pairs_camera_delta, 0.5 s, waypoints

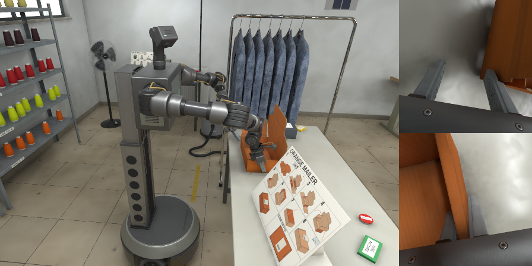R 342 193 1335, 35 83 44, -1 47 -88, 9. L 257 39 1601, 55 84 0, 3 -3 -100, 56. Base. Camera 795, 2 -89 -45

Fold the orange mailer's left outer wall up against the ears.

R: position x=+0 y=+6 z=+7 rotation rx=-1.0 ry=+0.1 rz=-2.2 grip=-9 | L: position x=+25 y=-42 z=-28 rotation rx=-1.8 ry=+0.2 rz=+8.1 grip=+9 | base forward=+0 left=+0 turn_left=+0.0
